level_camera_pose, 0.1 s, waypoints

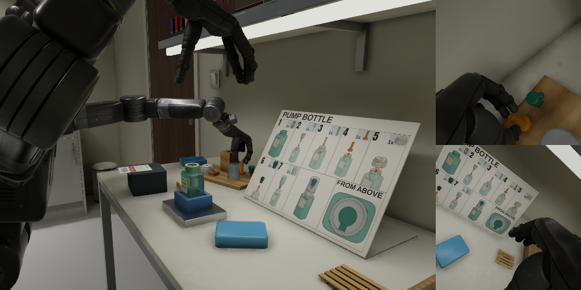R -9 -13 567, 0 100 0, 92 0 40, 96, tips 15 -12 123, 21 106 124, 4 106 125, -13 107 122, -28 104 102. L 86 281 1155, 0 100 0, -88 0 -47, 16, tips 15 -31 124, 24 -62 125, 7 -62 125, -10 -41 66, -21 -39 59. Base. Camera 347, 0 19 98, 100 1 0
R498497392500600500592500540096t500500500i500500500m500500500r500500500l500500500 L522570539500600500412500453016t500500500i500500500m500500500r500500500l500500500 B500500500

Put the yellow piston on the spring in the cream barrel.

L522571539501600500411501454008t500497500i500505500m500505500r500500499l499500500
